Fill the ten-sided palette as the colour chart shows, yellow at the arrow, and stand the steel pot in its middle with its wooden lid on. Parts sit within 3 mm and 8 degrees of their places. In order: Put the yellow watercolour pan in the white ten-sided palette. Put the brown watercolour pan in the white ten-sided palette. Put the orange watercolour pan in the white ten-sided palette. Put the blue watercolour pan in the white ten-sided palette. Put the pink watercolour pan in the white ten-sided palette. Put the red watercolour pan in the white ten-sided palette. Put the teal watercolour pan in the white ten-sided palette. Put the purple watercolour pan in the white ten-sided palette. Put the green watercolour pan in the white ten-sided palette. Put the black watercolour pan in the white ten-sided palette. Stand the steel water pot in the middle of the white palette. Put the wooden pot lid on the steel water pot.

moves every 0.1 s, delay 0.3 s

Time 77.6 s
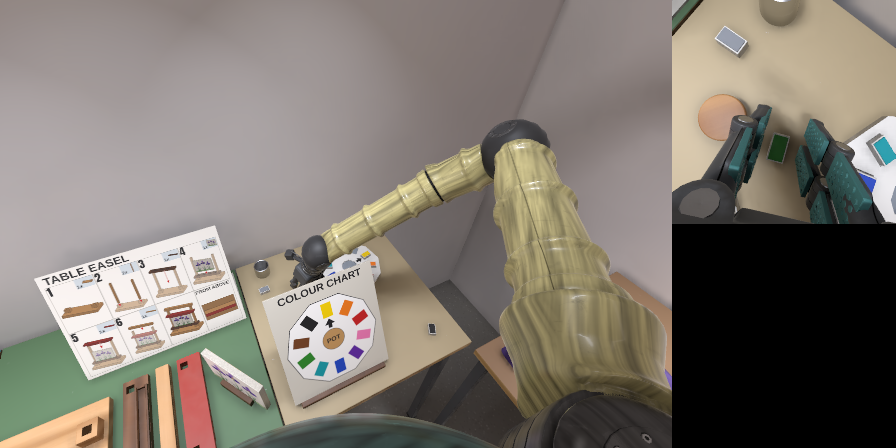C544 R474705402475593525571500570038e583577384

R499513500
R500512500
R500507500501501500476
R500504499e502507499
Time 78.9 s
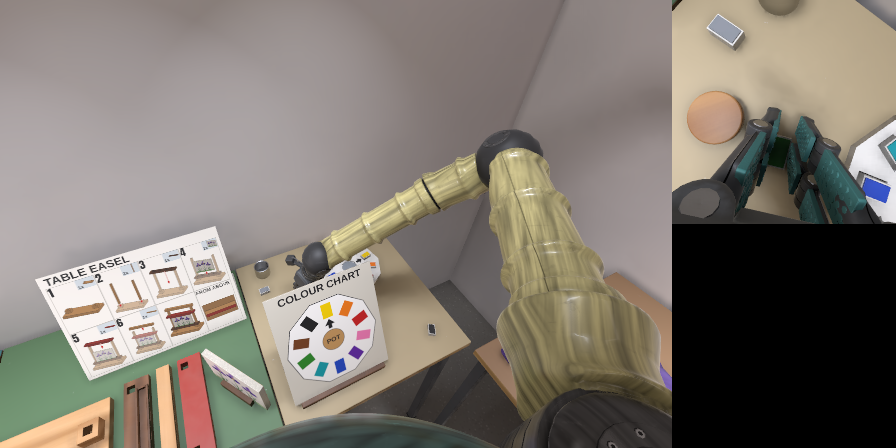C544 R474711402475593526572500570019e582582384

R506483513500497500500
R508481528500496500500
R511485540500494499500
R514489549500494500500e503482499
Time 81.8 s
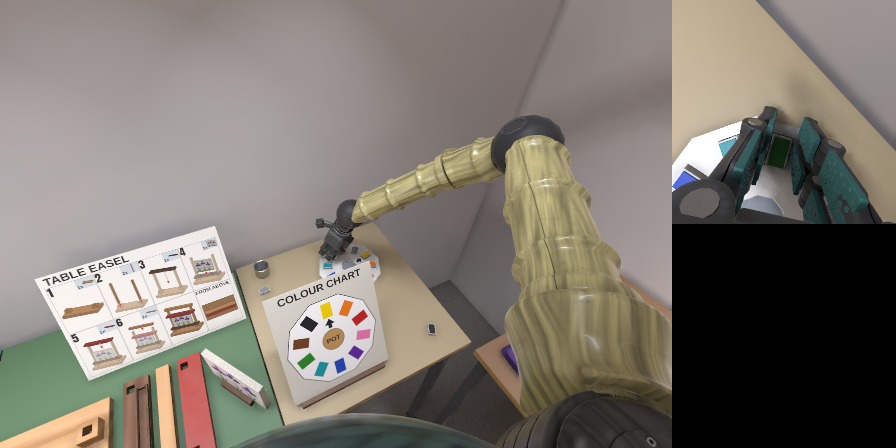C544 R493708440470593520555500583026e588574383

hold
R500490500500503500500
R502482498500507500512
R511482490500510500500e517487494
R521487481500512500500
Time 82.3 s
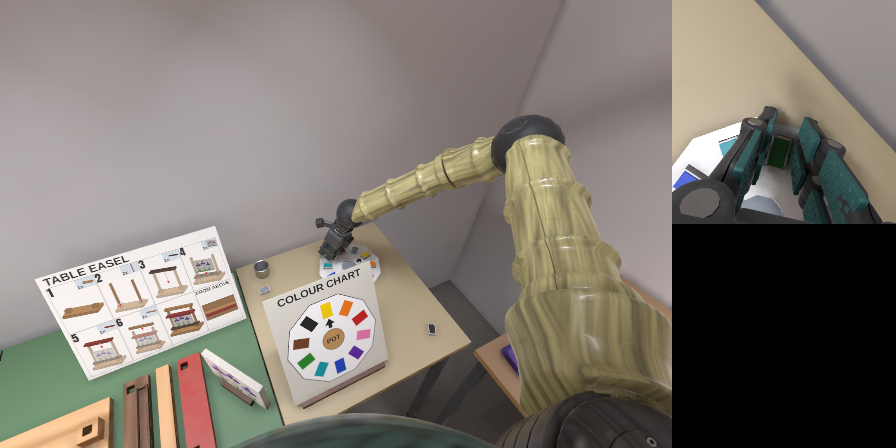C544 R494707440470593521557500582026e588573383

R531492473500514500500
R536495469501514500500
R538498466501514500500
R537499466500514501500
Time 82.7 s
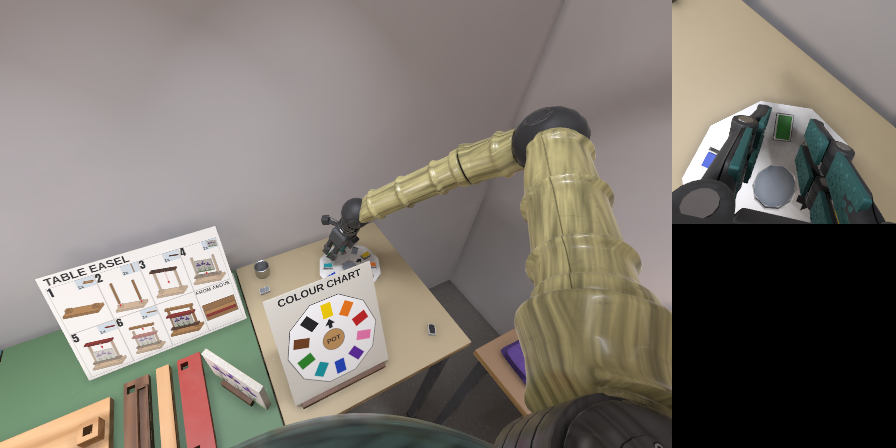C544 R502701433474593526570500571038e599569379

R537500465500514501500
R538501465500514500500e543512473
R538501466500514500500e542513471
R538501466500514500500
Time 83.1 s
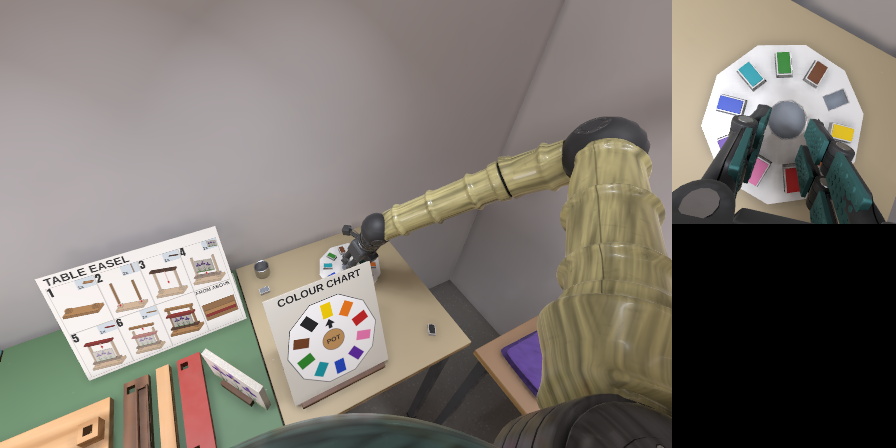C544 R519701418479592532584500554038e618571369

R537501466500514500500
R537501465500514500500
R538501465501514500500
R538501466501514499500
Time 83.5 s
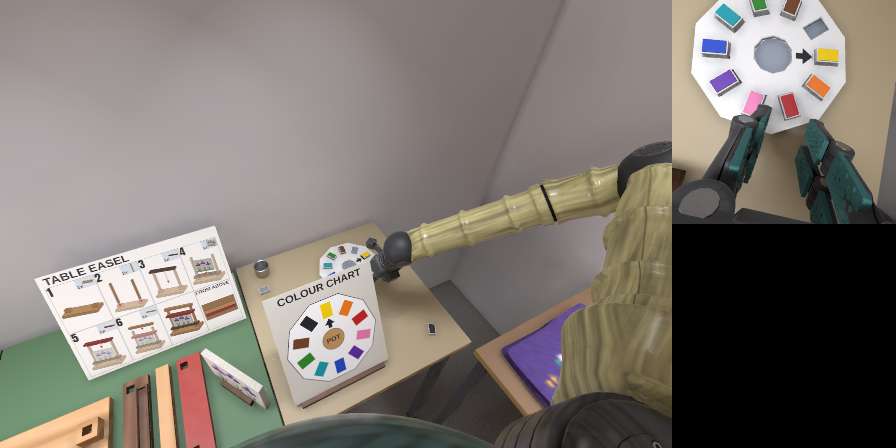C544 R536701403486592536594500535038e636575356

R538500466500514499500
R537501466500514500500
R537504466501514500500
R536507467501513499500
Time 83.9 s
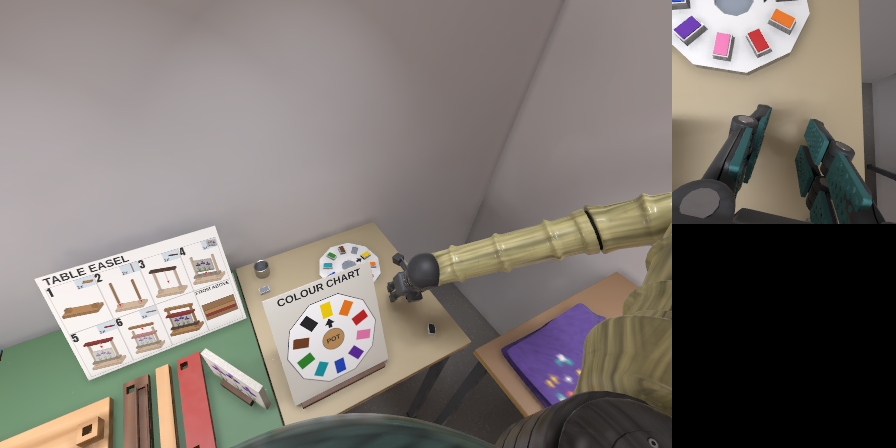C544 R555701387495592539599500512038e650578341

R529508473500512499500
R520507481500510500500
R510504490500506500500
hold
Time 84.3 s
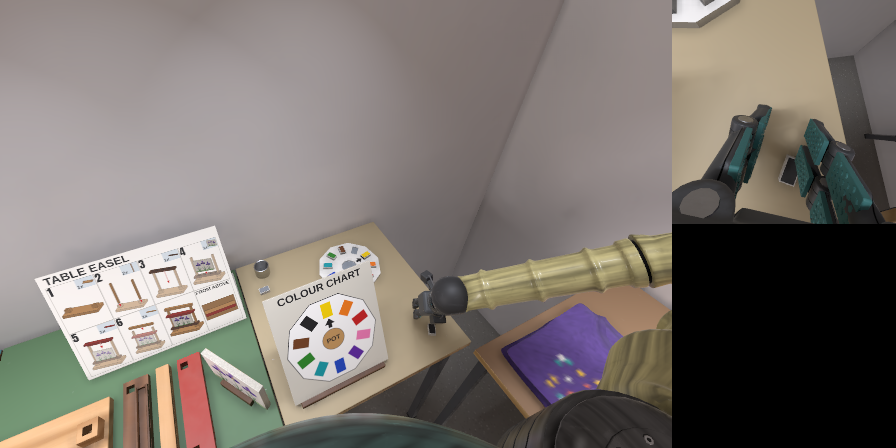C543 R569704374503591540600500493038e660581326

R500500500
hold
R500501500
R500507499500501500500
R501514498
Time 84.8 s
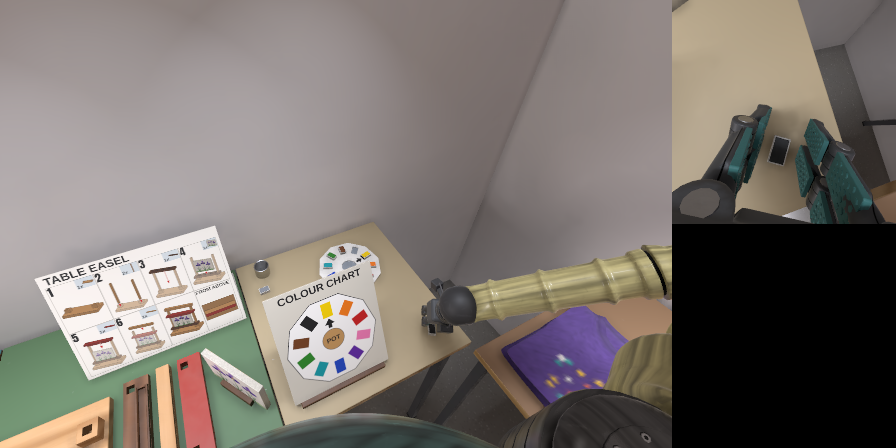C544 R571705372504591540599500490038e662581324

R501513499
R500508499500500500476
R499504499
R499502499
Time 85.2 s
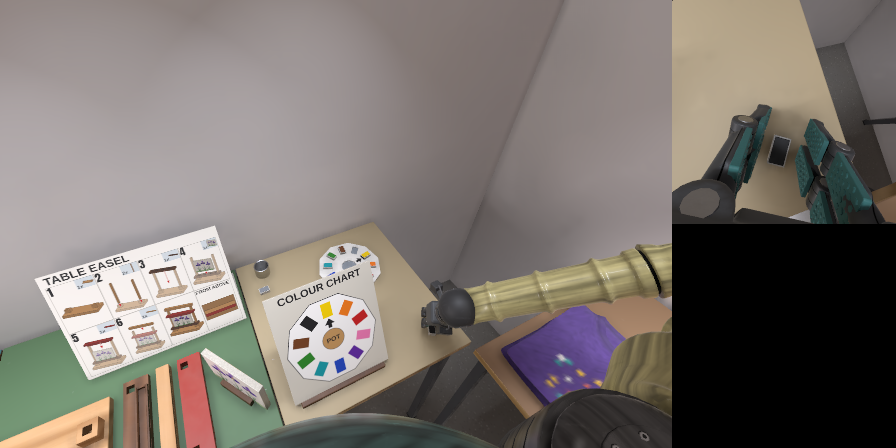C544 R571710372504591540599500489038e660581327

hold
hold
R496492505500501500490
R491483513500501500490
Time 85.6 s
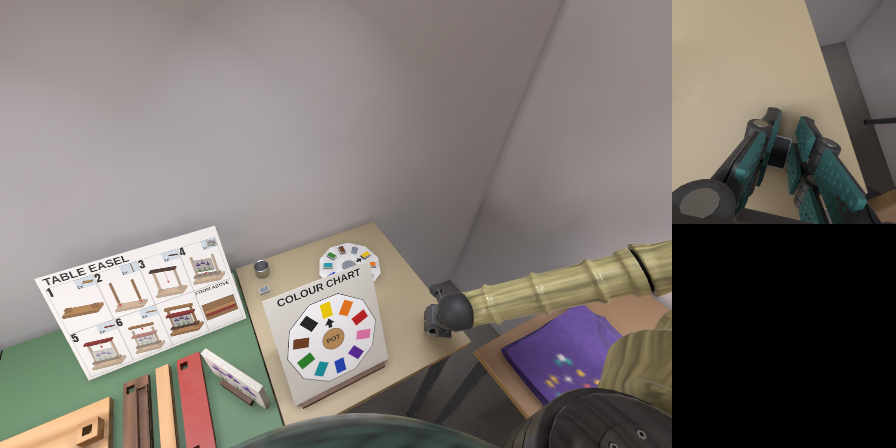C544 R571711372504591540599500489019e659582329

R482481525500502499491
R475485535500503499500
R470491543e472497538
R468495546500502500500
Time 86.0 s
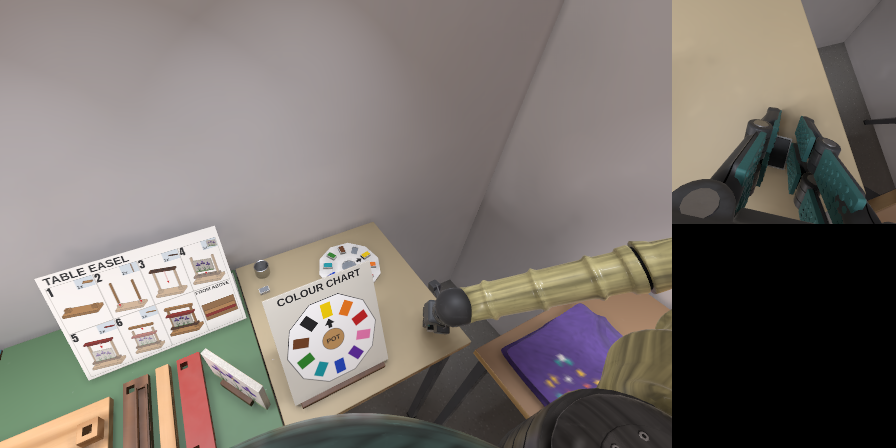C544 R568706376505591540599500488019e657580331

R468497545500503500500
R467496546501503500500
R467497545500502500500
R467498545500502500500
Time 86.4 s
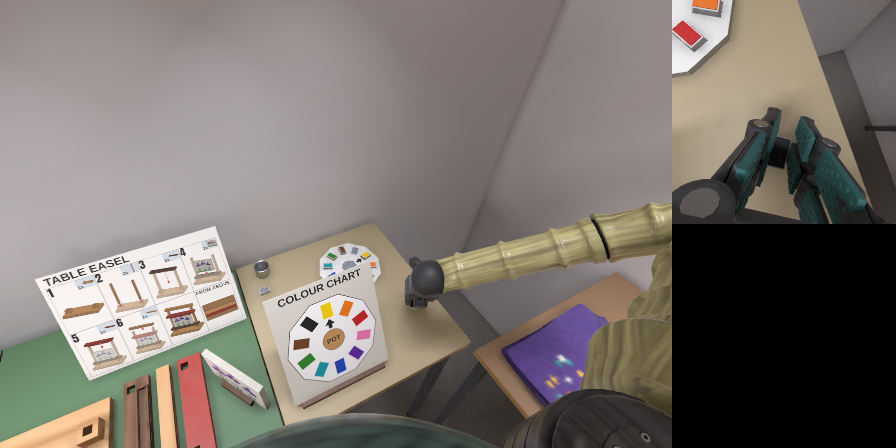C544 R556703394507592540599500484019e643579349

R468498546500503500500
R468498546501503500500
R467497546501502500500
R468498545500502500500e462504523
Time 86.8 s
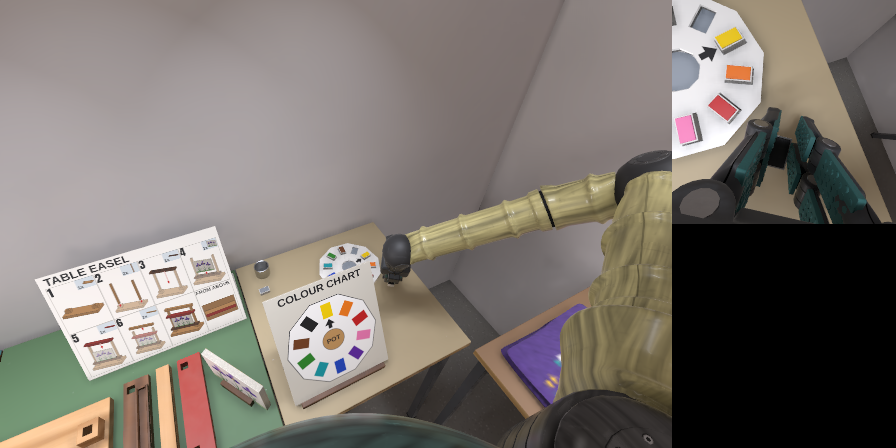C544 R540702417509592539598499479019e626578364

R468500545500503500500e462504521
R469503543501503500500
R474504535
R482505524501501500500
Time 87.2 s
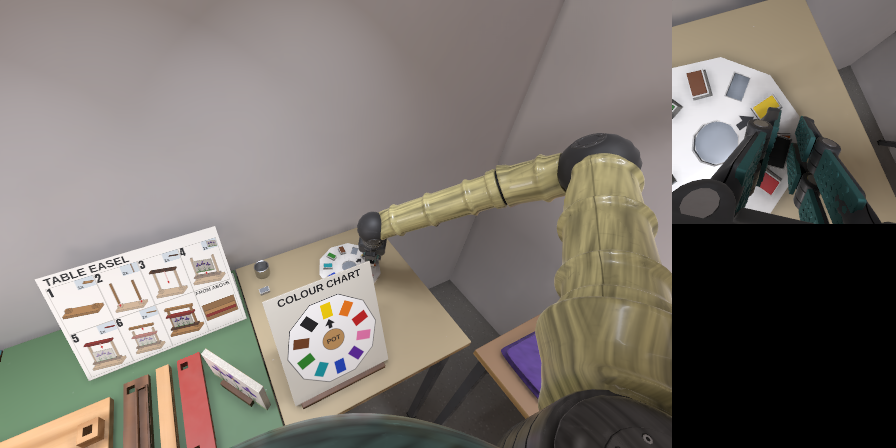C544 R526702437511592538597499475019e608578375

R492503512
R498500503
hold
hold
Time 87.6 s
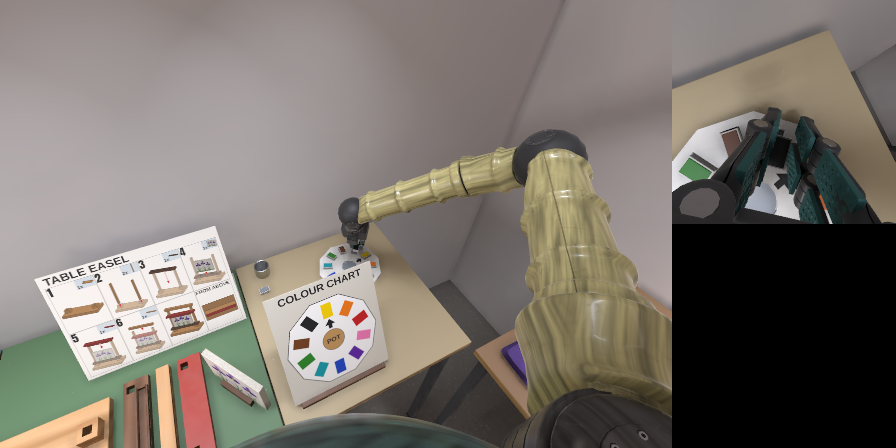C544 R517704448512592538596499473019e596580380

R500505500500501500500
R500509500
R500509499
R500507499
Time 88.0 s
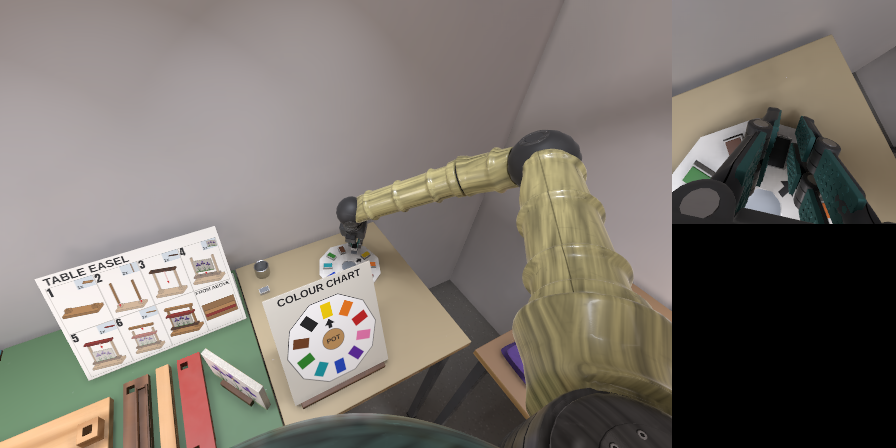C544 R517704448511591539596500473019e596581380

R500506499
R499505499
R499503499
R500502500500500500510
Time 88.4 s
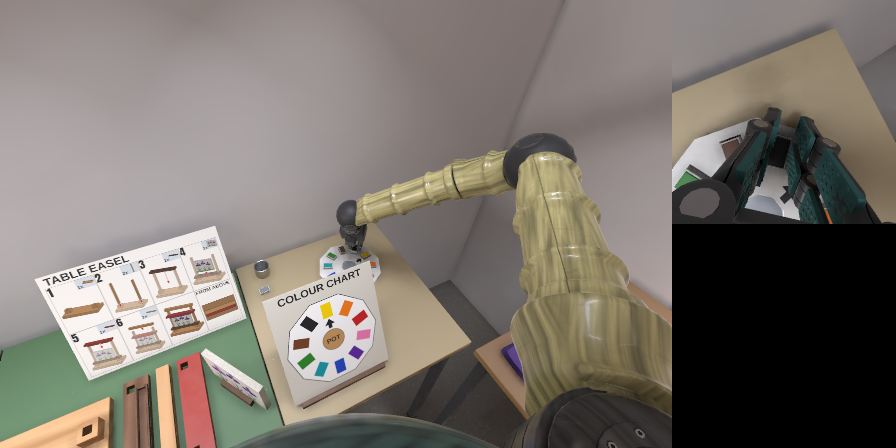C544 R518708449512591539596500472019e595582380

R500500500500500500507
R500499500
R499498500
hold
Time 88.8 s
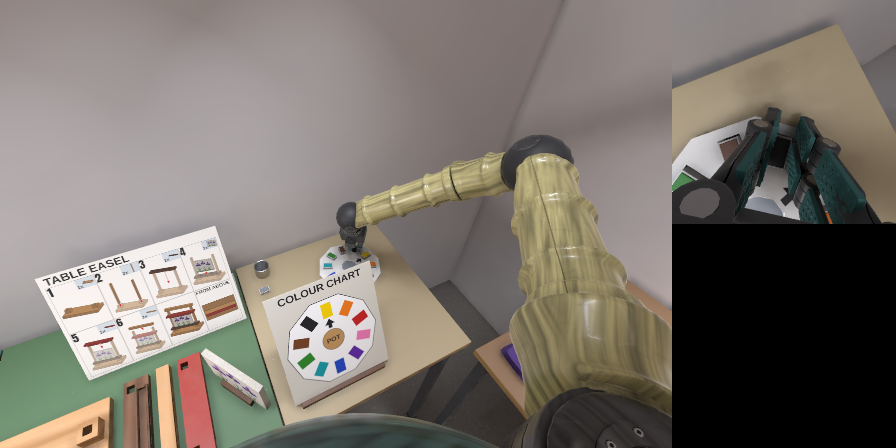C544 R518709448512592539596500472023e595583380

hold
hold
hold
hold
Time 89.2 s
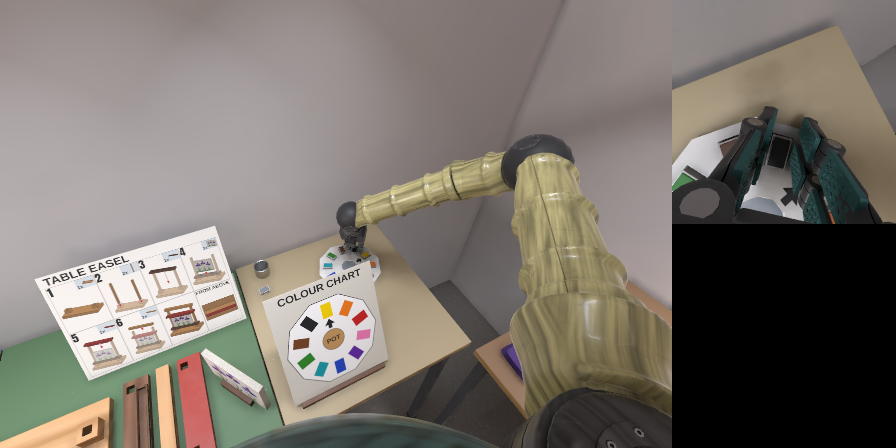C544 R518708448512591539596500472026e595583380

R500491500500498500500
R497482499500496500540
R484481495501493500540
R470485491501491500537
R458490487500490500500
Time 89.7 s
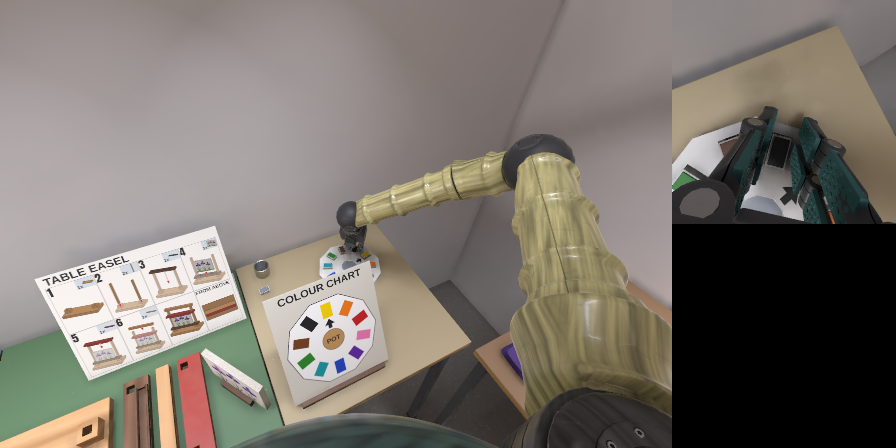C544 R518706448511591539597500474026e596580380

R451492485500490500500e477501508
R448494484501490500500e472501509
R447496483501490500500e469501509
R447496484501490500500
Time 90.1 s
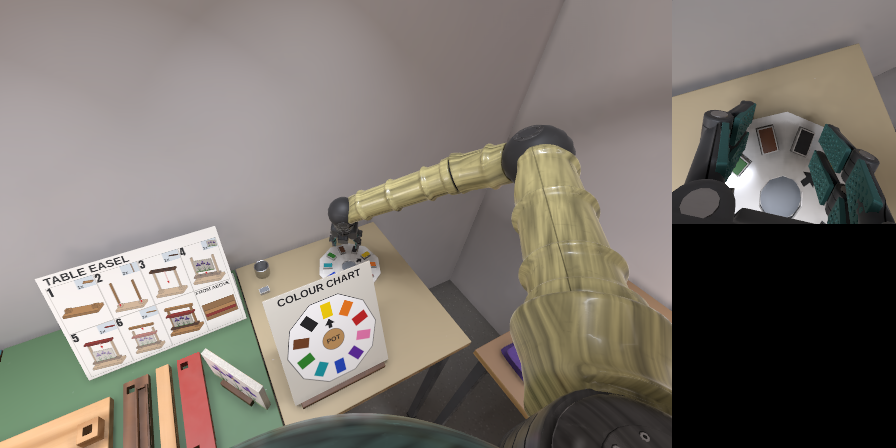C544 R501699443505591541599500489067e589578382

R447497484500490500500
R448496484500490501500
R448497483500490501500
R448497483501490500500
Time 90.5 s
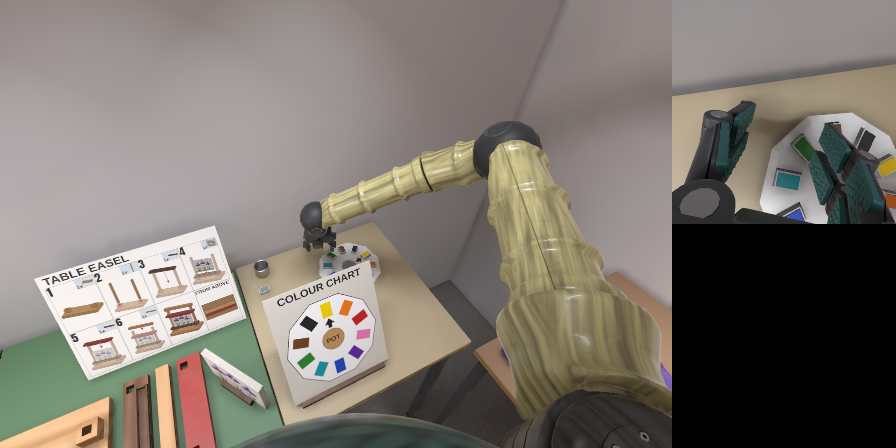C544 R478698436499591542600499504067e575578386

R448497483501490500500
R448499483500490500500
R450502484500490501500
R459504487501491501500
